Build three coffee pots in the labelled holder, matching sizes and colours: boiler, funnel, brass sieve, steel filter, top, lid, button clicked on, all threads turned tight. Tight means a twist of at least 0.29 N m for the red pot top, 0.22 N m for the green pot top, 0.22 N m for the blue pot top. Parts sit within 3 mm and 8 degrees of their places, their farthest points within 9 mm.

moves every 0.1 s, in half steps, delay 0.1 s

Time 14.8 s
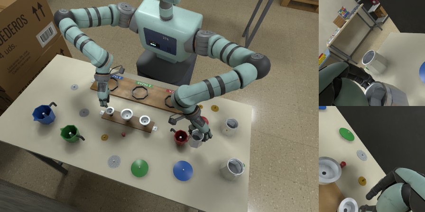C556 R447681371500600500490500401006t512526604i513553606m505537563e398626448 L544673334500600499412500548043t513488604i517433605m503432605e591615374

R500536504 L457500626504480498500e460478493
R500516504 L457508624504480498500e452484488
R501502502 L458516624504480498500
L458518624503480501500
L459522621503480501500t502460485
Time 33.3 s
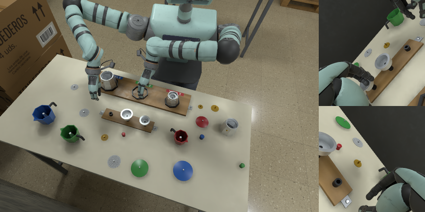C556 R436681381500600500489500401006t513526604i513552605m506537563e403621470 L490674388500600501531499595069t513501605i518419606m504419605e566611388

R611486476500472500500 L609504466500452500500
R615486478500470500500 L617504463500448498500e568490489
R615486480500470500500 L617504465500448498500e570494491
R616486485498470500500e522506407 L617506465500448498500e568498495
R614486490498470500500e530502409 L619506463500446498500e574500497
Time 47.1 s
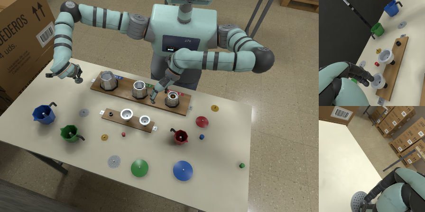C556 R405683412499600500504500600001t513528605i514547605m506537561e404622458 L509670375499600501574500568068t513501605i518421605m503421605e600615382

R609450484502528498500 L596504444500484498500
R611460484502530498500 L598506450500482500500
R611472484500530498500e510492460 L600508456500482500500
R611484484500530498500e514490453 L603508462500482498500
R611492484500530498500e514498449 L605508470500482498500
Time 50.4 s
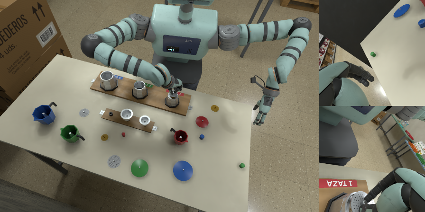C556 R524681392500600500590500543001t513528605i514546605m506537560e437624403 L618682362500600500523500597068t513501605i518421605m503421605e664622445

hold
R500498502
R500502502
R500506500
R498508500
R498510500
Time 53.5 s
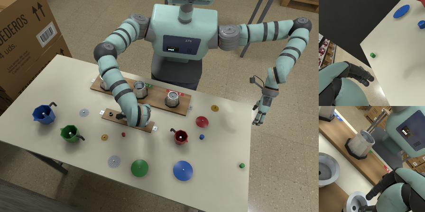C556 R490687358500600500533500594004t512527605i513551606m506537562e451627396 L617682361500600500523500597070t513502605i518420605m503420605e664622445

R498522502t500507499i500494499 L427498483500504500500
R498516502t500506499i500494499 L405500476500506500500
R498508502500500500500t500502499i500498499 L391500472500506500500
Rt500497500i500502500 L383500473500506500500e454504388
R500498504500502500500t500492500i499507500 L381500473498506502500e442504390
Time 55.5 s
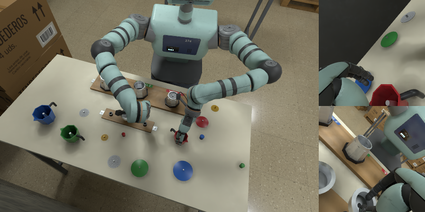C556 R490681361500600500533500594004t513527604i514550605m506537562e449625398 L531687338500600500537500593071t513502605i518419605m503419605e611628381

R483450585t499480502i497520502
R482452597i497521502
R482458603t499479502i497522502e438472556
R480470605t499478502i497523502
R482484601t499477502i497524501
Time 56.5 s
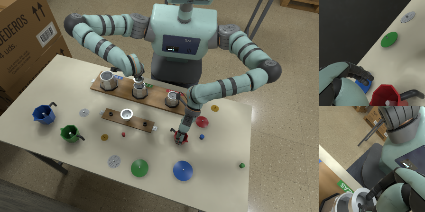C556 R481671404500600500533501594004t513527604i513551604m506537562e420615423 L531687339500600500537500593071t513502605i518419605m503419605e611628381

Ri497529501
Rt500471501i497530501
Rt500470501i497531500
Ri497532500
Rt500469501i497533500
R502496502t500468501i497534500 L502498502
R504496502t500468500i496535499 L504498500
Rt500466500i496535499
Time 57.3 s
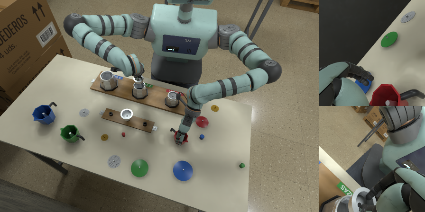C556 R481672405500600500533500594004t513528604i513552605m506537562e419616424 L531687338500600500537500593071t513502605i518419605m503419605e611628381

Ri496536499 L502496502
Rt500464500i496536498
Rt500483502i499512501
R502502502496500502500t500491502i499505501m500500499
R502506502490500504500t500493502i500503501
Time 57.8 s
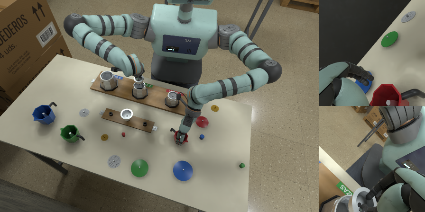C556 R481672405499600500533500594004t513528603i514551604m506537562e419616424 L531687338500600500537500593071t513502605i518419605m503419605e611628381

R504516504486500507500t500494501
R504526504484500507500t500496501
R502532504486500507500
R502532504492500504500
R502526502496500502500e504504492
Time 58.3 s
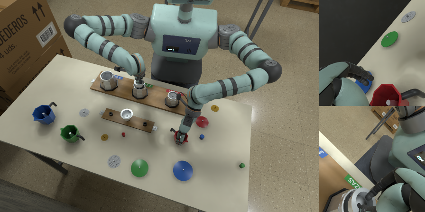C556 R482680405494599488533514594004t513527603i514550604m506537561e419617423 L531686338500600500537500593071t513502605i518419605m503419605e611628381

R500516502t500497501
R500506504500500500500
R502502504504500498500
R502500502512502496500
R500500498520502493500
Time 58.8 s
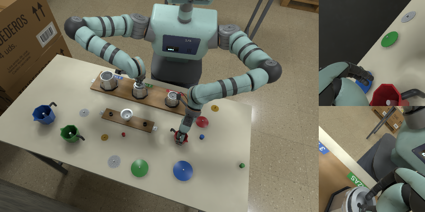C556 R482683405494599490533512594004t513528604i514551605m506537561e419618422 L531686338500600500537500593071t513502605i518419605m503419605e611628381

R500502496518500493500
R500504498
R500502500502500500500
hold
R500498502500500500500
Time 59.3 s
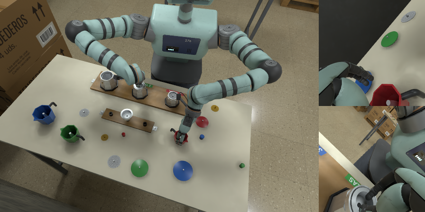C556 R481684405498600500534501594004t513528604i514551605m506537561e420620420 L531687338500600500537500593071t513502605i518419605m503419605e611628381

hold
hold
R502504502 L500508502500502500500
R502510502 L500518502
R502510502 L502526500
R500508502t500499500i500497500 L502528500500500498500t500498500i500502500m500503500
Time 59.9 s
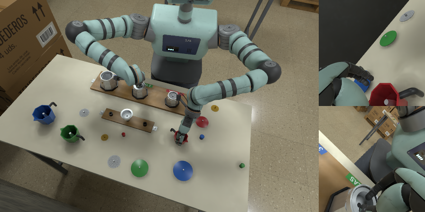C556 R481685404498600500534501594004t513528604i514551605m506537561e420621420 L531689338500600500537500593071t513502605i518419605m503419605e611629381

Rt501511496i502486495m500500498 L502520502t500492500i500508500m500508500
R502496502500502500500t503524489i505474487m500500497 L500512504t500489500i500511500m500512500
R502490502t504532482i506469480 L500504504t500489500i500511500m500512500
R502486502500498500500t504527484i505476483m500500497 Lt500503500i500511500m500511500
R502478502t500496503i499507504m499500504 Lt501487500i500507500m500503500
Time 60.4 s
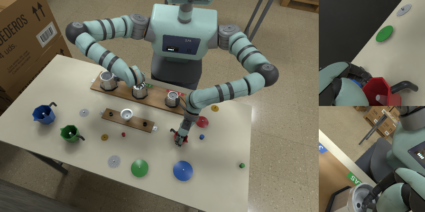C556 R481686404498600500534501594000t513535601i515541601m506537559e420622420 L531694338501600500537500593054t513495605i518428605m503428605e610632380

R500474504t503495503i498508504 L502494502t502469495i499515498m500506498
R500476504t505490505i498514506 L502478506t503454488i499520496m501508497
R500478500500502500500t505492503i498511503 L500460510500494500500t503458489i499523495m501511497
R496468492500508500500t502494501i499507501 L497444526500482500500t503459488i500528494m501516497
R489460482498516500500 L494434546500470500500m500517497
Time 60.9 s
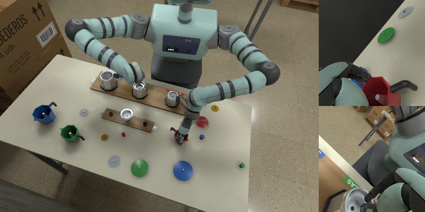C556 R481681404498600500534500594000t512530604i514548605m505537563e420619421 L531690339501600500536500593051t513492605i517428605m504428605e610630380

R477468463498532500500 L491432572500454500500
R464480441500548500500 L488434595500440500500
R451494422500562500500 L486442607500430500500
R444506408498572500500 L484452611500426500500
R442514402496578500500e490516506 L484470613500424500500
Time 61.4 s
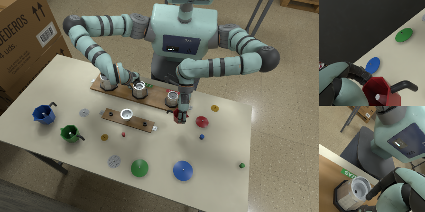C556 R473674391498600501565500576006t513526604i513552605m505537563e416619426 L529674359500600500490500599051t513492605i519429605m504428605e600613383

R440520400496580500500e494516500 L488488613502426500500
R442528400496580500500e498522492 L490502600502434498500
R442534400498580500500 L493510582502446498500
R442538402498580500500 L496512556502462500500
R444540404496578502500 L497510534502476500500
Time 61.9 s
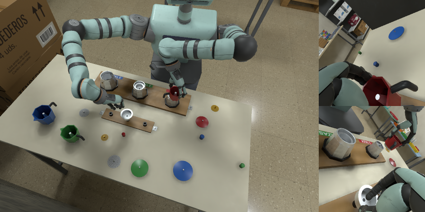C556 R457681363500600501599500511006t513526604i513552605m505537563e414625426 L525672386500600499433500574051t512492605i519429605m504428605e578607387

R451542416496568502500 L501508518
R461540431496556500500 L502500508
R474534453498540500500
R485524473498524502500
R496512488498512502500
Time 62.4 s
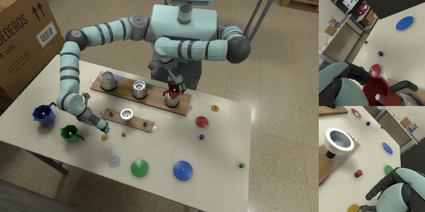C556 R444692342500600501590500455006t513526604i513552605m505537563e416632421 L524673391500600500426500567051t512492605i519429605m504428605e574608387

hold
hold
Lt505460488i498528494
L502498502
hold
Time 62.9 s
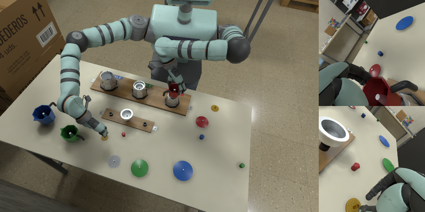C556 R443694340500600500587500451006t513526604i513552605m505537563e416633420 L524673391500600500426500567051t513492605i519429605m503428605e574608387

L502498502
hold
L502498502
Lt501460488
hold
hold
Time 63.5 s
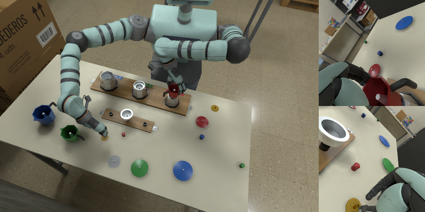C556 R443694340500600500587500451006t513526604i513552605m505537563e416633420 L524674391500600500426500567051t515492605i517429605m503429605e574609387

R504504502
R506512500
R504510500
hold
hold
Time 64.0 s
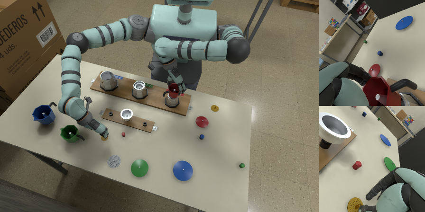C556 R443697340500600500587500451006t513526604i513552605m505537563e416634420 L524674391500600500426500567051t514492605i517429605m503429605e574609387

hold
Lt501460488
R502498502
R502510502 L502500504
R504520502 L500502508
R504516502 L498504508500500498500
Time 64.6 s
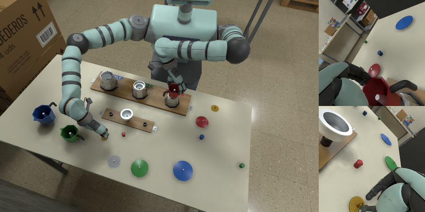C556 R443699340500600500587500451006t513526604i513552605m505537563e416635419 L524674391500600500426500567051t513492605i517429605m503428605e574609387

R502506502t500503500i500497500 L500506506
R502500502t500505500i500495500 L502506504
R502498502i501495500 L502508502
Rt500504500i501494500 L502506502
Rt500504500i501494500 L502502502500502500500
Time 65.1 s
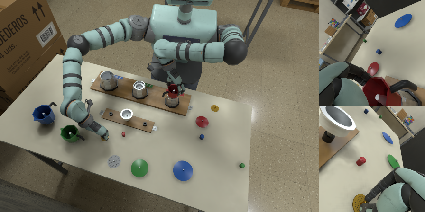C556 R443701340500600500587500451000t513530604i514548606m505537563e417636419 L524677392501600500426501567051t513492605i517429605m503428605e572610387

Rt500501500i500498499 L502500502500514500500
Ri500499499m500499499 L502500502500530500500
Ri500500499 L502500502500556500500
R504490502i500501499m500500498 L504500502500580500500t500469493i500522497m501513498e544494492
R504478504i500501499 L504500502500594500500t500489500i500507500m500504500
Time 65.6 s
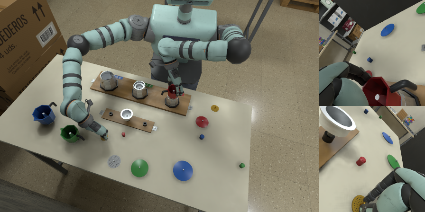C556 R443701340500600500587500451000t513529605i514545606m505536562e417636419 L524677392501600500450500587051t513492605i517429605m503428605e575609387

R506466510498498500500 L504500502500600500500t500501500i500499500m500499500
R515452523500492500500 L504500504500602500500i500498500e588518487
R524440539500486500500 L504500504500602500500t500501500i500498500m500498500
R536436561500480500500 L504498502500600500500t500493500i500505500m501503500
R547436578500474500500 L502496504500600500500t500480498i500514499m501507499
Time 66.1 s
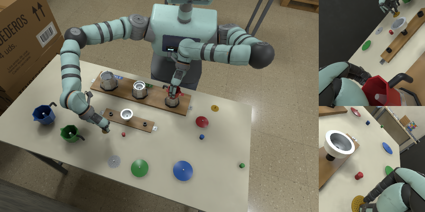C556 R447690346500600499591500458000t513529605i514544606m505537561e415630423 L524678392501600499541500591056t513495605i517425605m503427605e595611384

R552442590502470500500 L502496504500598502500t501466493i500523497m501512498
R556450596502468498500 L502496502500590502500t501470494i500521498m500510498
R558462596502466498500 L502496500500568502500t501491500i500506500m500503500
R556474596502466500500 L502496500500542502500t501502500i500499500m500499500
R556482598502466500500 L500494502500520502500t500503500i500498500m500497500
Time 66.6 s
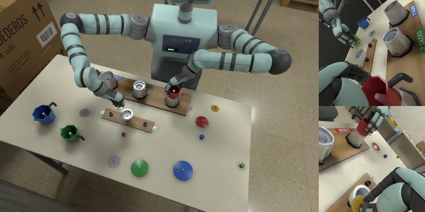C556 R462677370500600499599500485000t513529605i514544606m505537561e409622436 L524678392500600499593500537053t513493605i517426605m504429605e616619385

R556490598502466500500 L500490502500502500500t500503500i500497500m500497500
R558496596502466500500 L502482502500484500500t499503500i500497500m500496500
R556500594504466500500e500490508 L502478502500468500500t500506500i500494500m500493500
R549504582504470500500 L502478502500444500500t499505500m500493500
R539506569502476498500 L502480502500418500500t499504500i500497500
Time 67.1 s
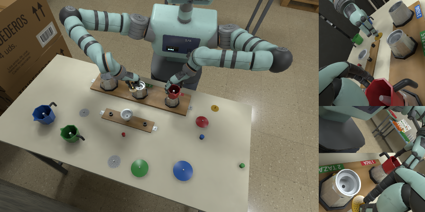C556 R476676396499600499599501516000t513529605i514544606m505537561e407620443 L524674392501600499588500548065t513499605i517420605m504422605e617617386

R526506549502484498500 L500486502500400500500
R517504529502490500500 L498494504500392500500t500501500
R509502514 L498498502500388500500
L500498502498386498500
R502498502500500498500 L502498502498386498500e398488512
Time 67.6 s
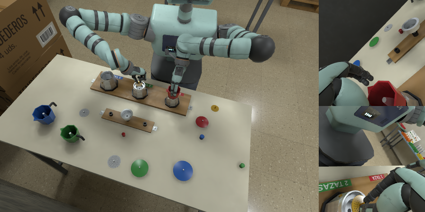C556 R481678405499600500596501527000t513529605i514544606m505537561e407620443 L524672392500600501509499600071t513502605i517419605m504419605e594606386

L502496502500386500500
L504498502500386500500
L504498502500392498500
L502498504500412498500e464526495
L502498504500438500500
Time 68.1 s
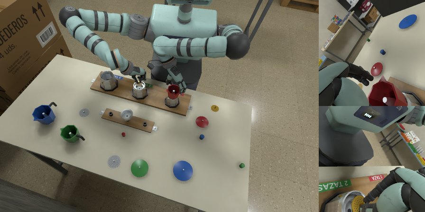C556 R481678405500600500596500527000t513529605i514544606m505537561e407620443 L524672392501600501418500557071t513502605i517419605m504419605e573606389

L502498502500468500500
hold
hold
R502500502 L504504502498488502500
R504504500 L506510500498476502500
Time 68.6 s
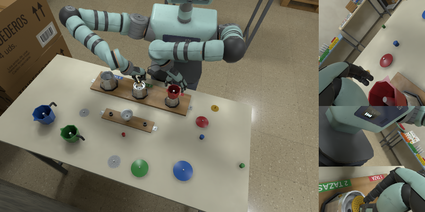C556 R481678405500600500596500527000t513529605i514544606m505537561e407620444 L524672392501600501407500537071t513502605i517419605m504419605e570609388

R504506500 L504516498500478500500
R502510500 L504516500500486500500t500499500i500503500m500503500
R502520502 L504512502t500493500i500509500m500508500
R502528504t501502499 L502506502t500489500i500512500m500512500
R502524502t500501500 Lt500490500i500512500m500512500
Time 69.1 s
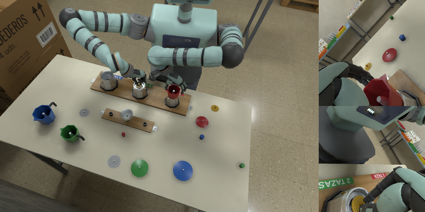C556 R481683404500600500596500527000t513529605i514544606m505537561e407621442 L524677391500600500403500524062t513499605i517424605m504423605e570614386

R502516502t500499500 L502498502500502500500t500501500
Rt500499500 L504498502500516500500t500491500m500500499
R502496502t500498500i500503501 L502496502500534500500t501474498i500514499m500504499
R502476502t500498500i499505501 L500498502498564502500t502458491i500523496m500509498
R502456498t500495499i499510500 L500498500498590502500m500511498e524478503
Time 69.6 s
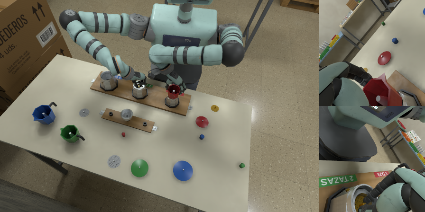C556 R481685404500600500596500527002t513526605i514544606m505537561e407622441 L524677391500600500409500542052t513494605i517430605m503429605e570612386

R497450484t500497499m500500501 L502496500500604500500t502461489i500527494m500514497
R493456464t500503499i500502499 L502496500500610500500t502465492i499525495m500513498
R484474439t500501500i499504500 L500498500500612500500t501470494i499521496m500511498e568492491
R475492415t500502500i499502500m500500501 L500498502500612500500t501477497i499516498m500508499
R468506397 L500498502500612500500t500484498i500512499m501505499
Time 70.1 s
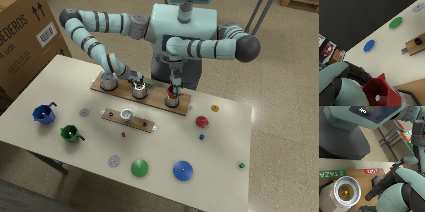C556 R478676394500600500596500527006t513525604i513551606m505537562e409620439 L524677391500600500488500599051t513493605i517430605m503430605e582607386

R466518389e531512431 L500496502500610500500t500488499i500509499m501504499e610534488
R470524399i500501500 L502496504500606500500t499492500i501506500m500502500
R475524417 L502498504500600502500t499494500i500504500
R482520445 L502496504502576502500t500498500i500502500m500501500
R489516468 L502496502502548502500t500499500i499500500m500499500
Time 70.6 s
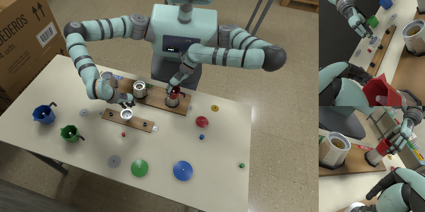C556 R470681367501600501596499527007t513526604i513553606m505537562e416624423 L523677392500600499576500564054t513495605i517429605m503429605e608614384

R494510488 L500494502t500501500i500499500
L500490502500502500500t500501500i500498500m500498500
R500498502 L502484502500484500500t500502500i500498500m500498500
L502478502502468500500t500505500i500494500m500494500
L500476500502442500500t499508500i500491500m500491500
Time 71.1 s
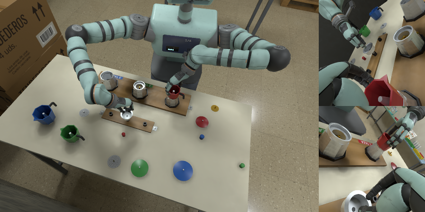C556 R469684364500600500596500527007t513526604i513553606m505537562e418625420 L524675392500600500580500560059t514498605i517426605m503426605e613615385

L502480500500418500500t499505500i501493500m500492500
L502488500500402500500m500496500
L500494500500394500500t500499500
L502496500498390498500
L504496502498390498500
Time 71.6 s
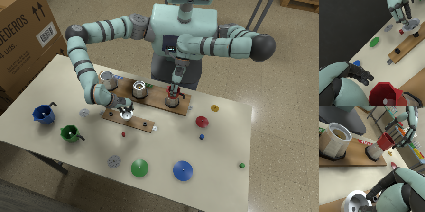C556 R468684364500600500596500527007t513526604i513553606m505537562e418625420 L524672391500600501509499600072t513503605i518418605m503418605e594605387

L504498502500390500500
L504498502500388500500e432514505
L506498502500390498500
L506498502500392498500
L504498504500392500500
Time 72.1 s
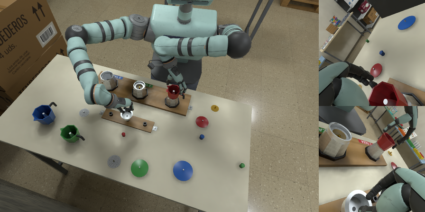C556 R468684364500600500596500527007t513526604i513553606m505537562e418626420 L524672391500600500418500557072t513503605i518418605m503418605e573604389

L504498506500392500500
L504498504500392500500e499538482
L504498504500396500500
L502498504500414500500
L504500502500440500500
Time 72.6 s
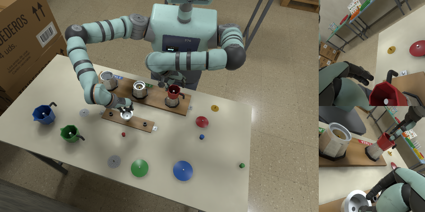C556 R468684364500600500596500527007t513526604i513553606m505537562e418625420 L525672392500600500408500460072t513503605i518418605m503418605e572615385

L504498502498468500500
hold
hold
L500498502500500500500
L502498502
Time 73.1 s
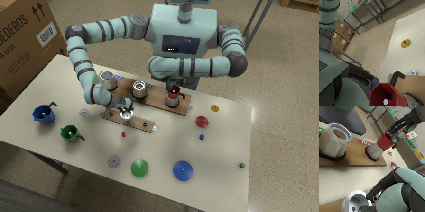C556 R468684364500600500596500527007t513526604i513553606m505537562e418625420 L525672392500600500419500442072t513503605i518418605m503418605e575621382

hold
R504504500 L502504502
R504512500t500503500i500497500 L500512502
R502518500t500505500i500494500 L502516502
R502520500t500505500i501494500 L502518502t500498500i500502500m500502500
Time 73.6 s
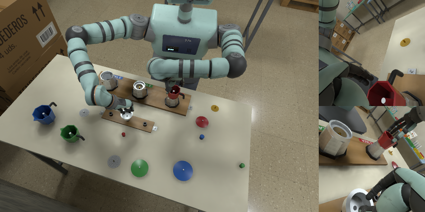C556 R469686364500600500596500527005t513527604i513552606m505537562e418626420 L524674392500600500419500442072t513503605i518418605m503418605e575622381

R502514500t500505500i501494500 L502514502t500493500i500508500m500508500
R502508502t500498500i500501500 L502506502t500489500i500511500m500512500
R504502504500502500500t500491500i499510500 L502502502t500489500i500511500m500512500
Rt500488500i499513499 L502500502500504500500t500490500i500511500m500512500
R502496502 L504498502502516500500t500494500i500503500m500501500
